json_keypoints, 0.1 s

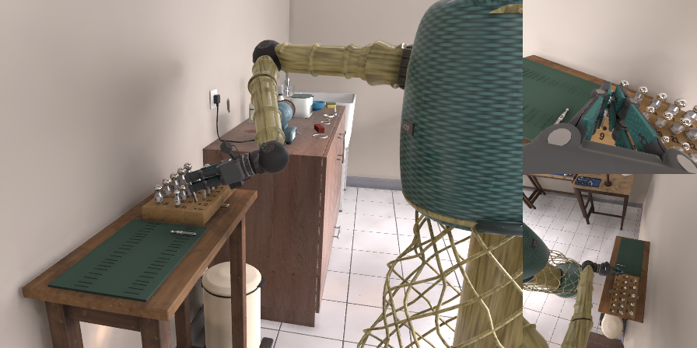R 711 -189 124, 93 -18 -33, -19 -98 -2, 9. Camera 631 941 510, -9 -95 -31, -100 9 0
{"arm": {"points": [600.0, -167.5, 163.7, 714.3, -174.5, 124.8, 708.7, -202.7, 124.2]}}

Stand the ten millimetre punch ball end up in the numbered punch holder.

{"arm": {"points": [584.7, -186.7, 143.4, 702.7, -199.8, 123.1, 698.7, -219.6, 122.9]}}
